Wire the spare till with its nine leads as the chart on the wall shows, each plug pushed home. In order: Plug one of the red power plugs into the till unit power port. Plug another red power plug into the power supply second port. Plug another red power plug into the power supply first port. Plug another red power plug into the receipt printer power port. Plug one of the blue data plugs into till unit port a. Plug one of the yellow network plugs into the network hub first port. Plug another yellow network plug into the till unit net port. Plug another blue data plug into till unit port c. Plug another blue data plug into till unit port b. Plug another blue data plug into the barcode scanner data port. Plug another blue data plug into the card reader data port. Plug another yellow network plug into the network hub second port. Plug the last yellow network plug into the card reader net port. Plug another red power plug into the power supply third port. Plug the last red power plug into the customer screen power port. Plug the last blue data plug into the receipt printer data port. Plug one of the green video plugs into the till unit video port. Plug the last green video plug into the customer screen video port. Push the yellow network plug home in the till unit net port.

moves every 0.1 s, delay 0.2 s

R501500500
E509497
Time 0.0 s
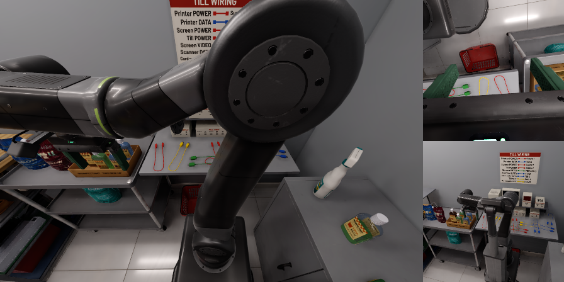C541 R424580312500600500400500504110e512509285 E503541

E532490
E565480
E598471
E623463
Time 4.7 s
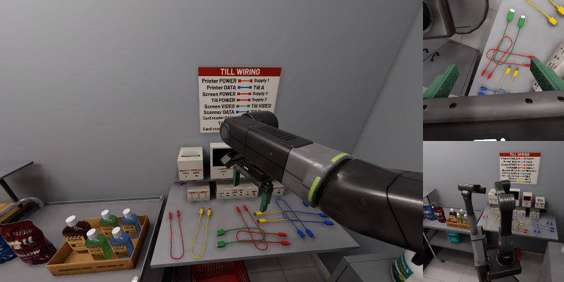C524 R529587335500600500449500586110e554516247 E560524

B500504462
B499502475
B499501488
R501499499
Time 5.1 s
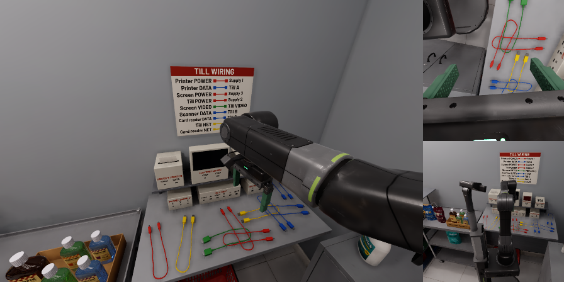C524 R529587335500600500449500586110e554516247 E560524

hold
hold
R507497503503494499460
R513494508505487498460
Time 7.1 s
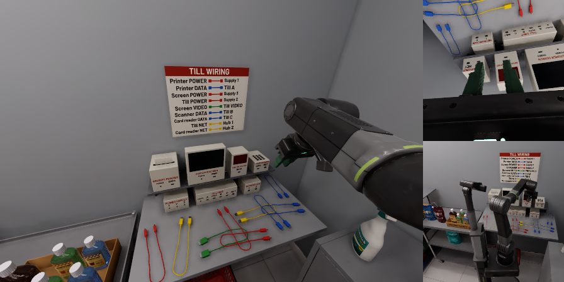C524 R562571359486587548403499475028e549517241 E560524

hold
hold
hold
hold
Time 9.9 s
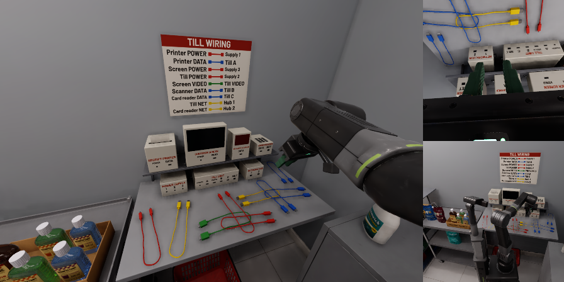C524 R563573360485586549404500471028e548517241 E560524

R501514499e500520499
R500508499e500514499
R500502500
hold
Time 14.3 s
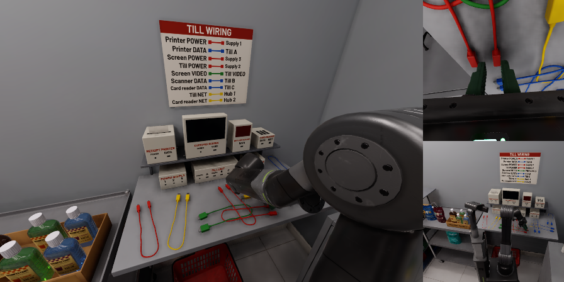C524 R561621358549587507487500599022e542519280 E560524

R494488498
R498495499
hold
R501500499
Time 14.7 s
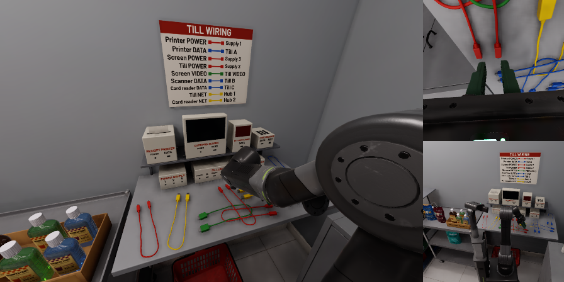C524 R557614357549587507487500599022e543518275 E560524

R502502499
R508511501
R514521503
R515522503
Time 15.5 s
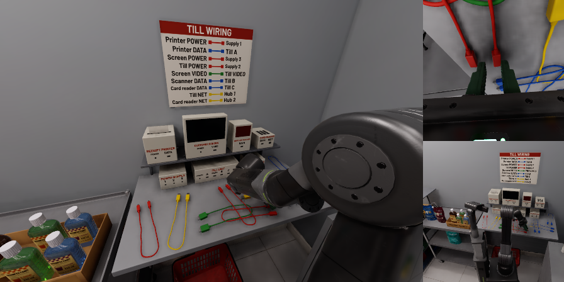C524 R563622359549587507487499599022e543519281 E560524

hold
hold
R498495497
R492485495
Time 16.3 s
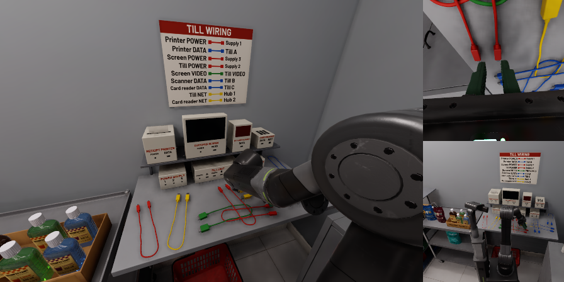C524 R559616357549587507487500599022e543518277 E560524

R500499500
hold
hold
hold
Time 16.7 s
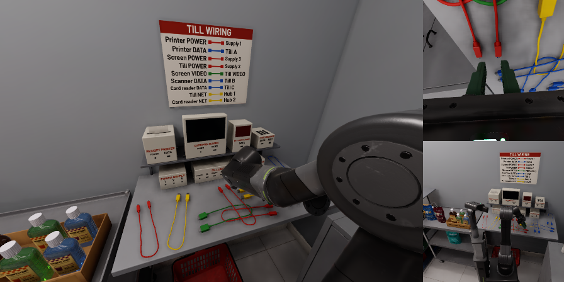C524 R558614357549587507487500599022e543518275 E560524

R502513503
R505525507
R508526506
R509519503
R506510501
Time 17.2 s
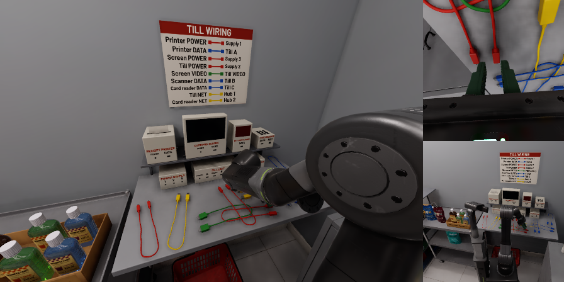C524 R559620359549587506487500599022e542519280 E560524

hold
hold
hold
R501500499500500500478
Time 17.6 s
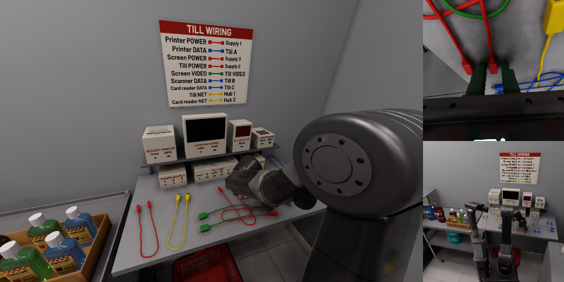C524 R561625360549587507487500599022e541519283 E560524

hold
hold
hold
hold
hold
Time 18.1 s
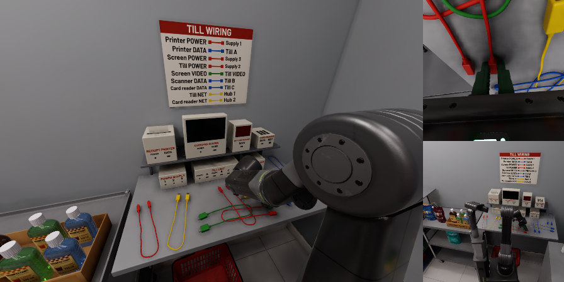C524 R561625360549587507487500599011e541519283 E560524

R498491499500498500500
R494476498500494500500
R487461497501488500500
R479452496500480500500
R474449495500475500500
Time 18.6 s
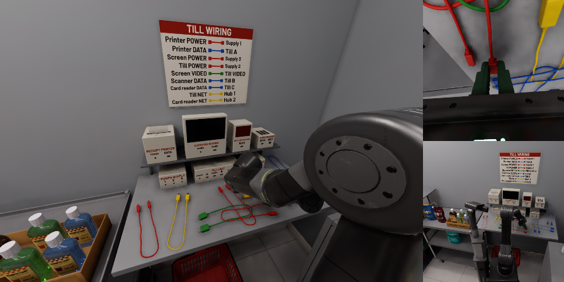C524 R558615359549587512477499597011e543518275 E560524

R472451495500473500500
R471454495500472500500
R472458495500472500500
R474460496500471500500
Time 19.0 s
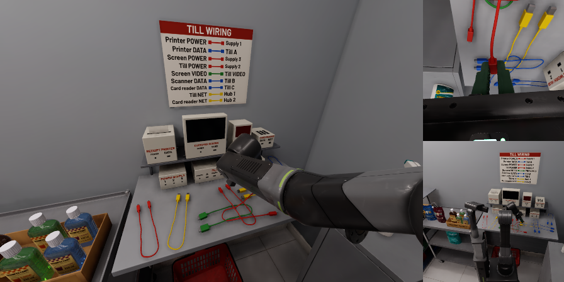C524 R546594357540586530440500580011e549516257 E560524

R475461496500471500500
R476461496501472500500
R477462497502472499500
R478463497504472498500
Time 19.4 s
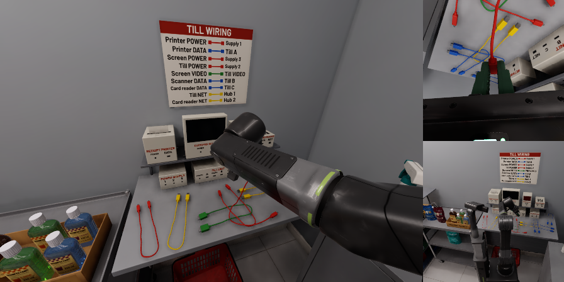C524 R535578356526586544414500552011e555516248 E560524

R480464497506472499500
R481464497509473499500
R482465497511474500500
R484466497513475501500
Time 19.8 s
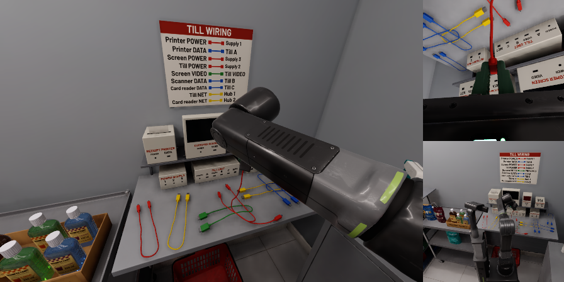C524 R524560354504580559400500506011e563518238 E560524

R485465497514475502500
R486465497515476504500
R486465498515476505500
R487465498515476507500
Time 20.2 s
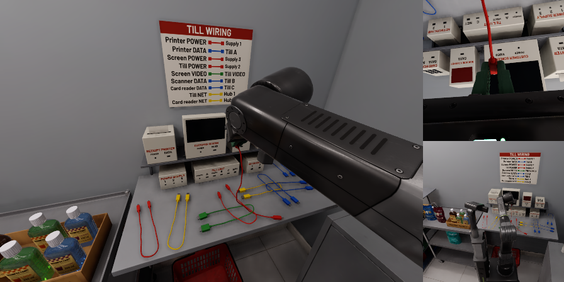C524 R517544353476566571405500468011e569521229 E560524

R488465498514477508500
R489463498513477509500
R489461499512476510500
R490458499511476511500
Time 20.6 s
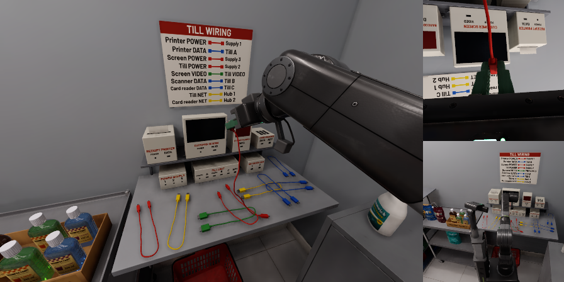C524 R512529352444546569422500437011e563522223 E560524

R490453499510475512500
R492448499507474510500
R495445500504474507500
R498452500502478504500
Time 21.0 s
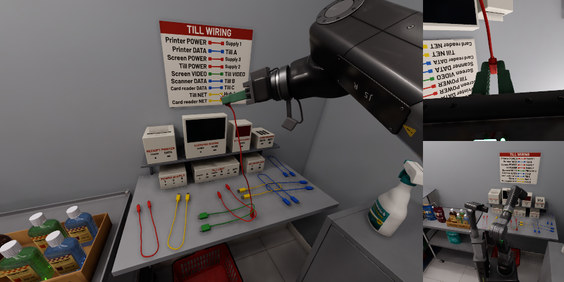C524 R507508351416526548450500413011e550518233 E560524

R500463500500485501500
R501477499499492500500
R501491499
R501498499500499501500
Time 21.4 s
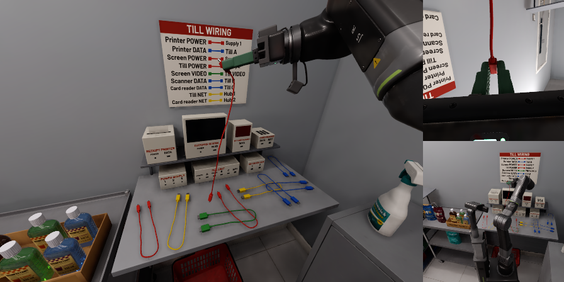C524 R507492351407523529471501404011e549516247 E560524

hold
hold
hold
hold
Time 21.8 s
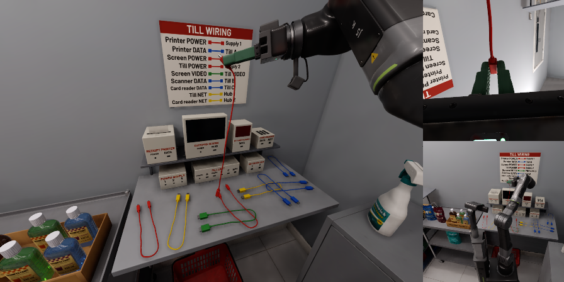C524 R507490351406523527472500404011e549516250 E560524

hold
hold
hold
hold
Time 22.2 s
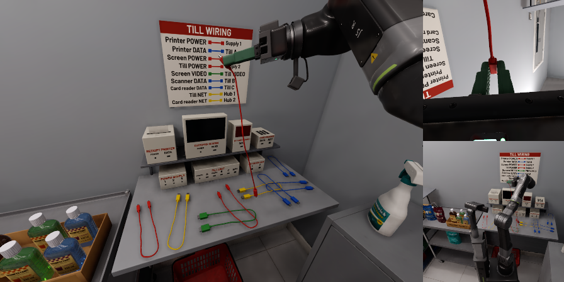C524 R507491351406523527472500404011e549516250 E560524

hold
hold
hold
hold
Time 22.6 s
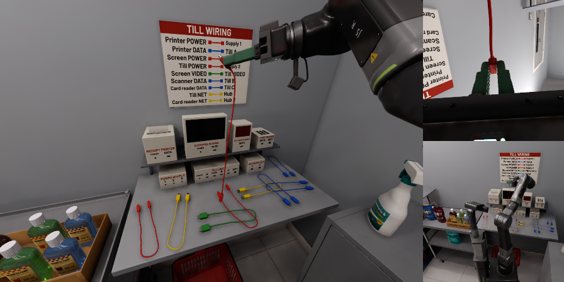C524 R507491351406523527472500404011e549516250 E560524

hold
hold
hold
hold
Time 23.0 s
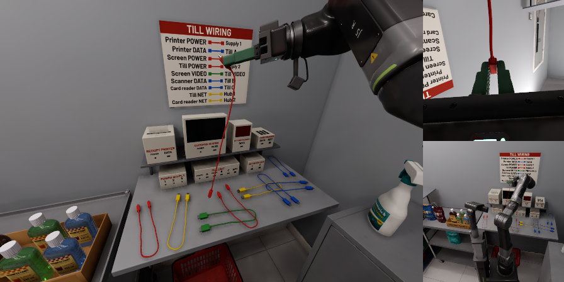C524 R507491351406523527472500404011e549516250 E560524

hold
hold
hold
hold
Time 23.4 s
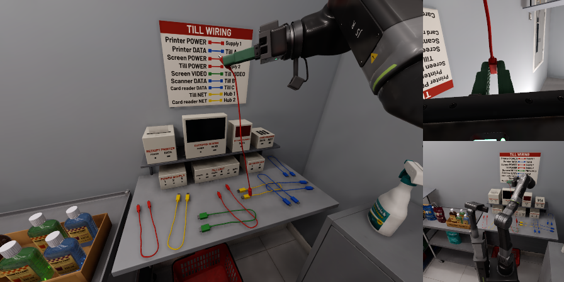C524 R507491351406523527472500404011e549516250 E560524

hold
hold
hold
hold
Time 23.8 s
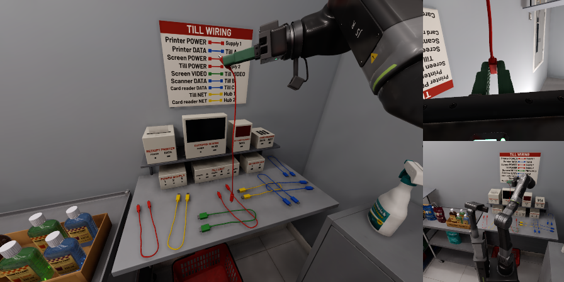C524 R507491351406523527472500404011e549516250 E560524

hold
hold
hold
hold
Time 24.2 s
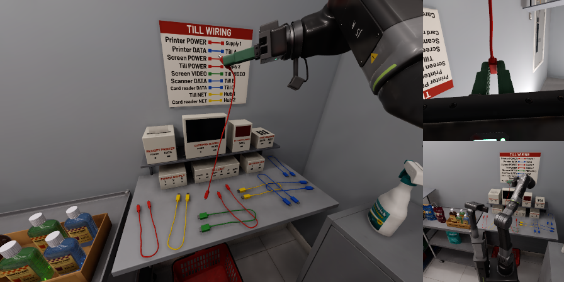C524 R507491351406523527472500404011e549516250 E560524

hold
hold
hold
hold
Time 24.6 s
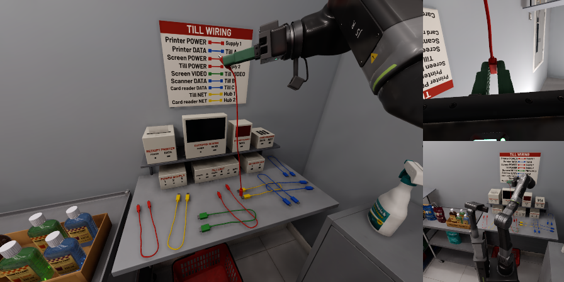C524 R507491351406523527472500404011e549516250 E560524

hold
hold
hold
hold
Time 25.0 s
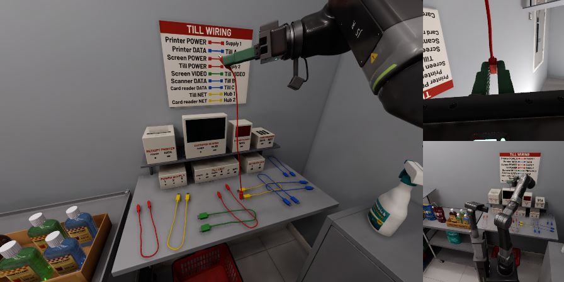C524 R507491351406523527472500404011e549516250 E560524

hold
hold
hold
hold
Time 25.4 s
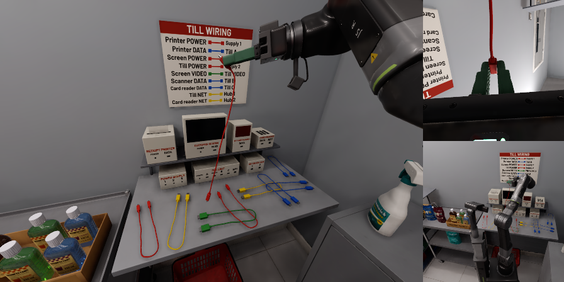C524 R507491351406523527472500404011e549516250 E560524

hold
hold
hold
R512502503
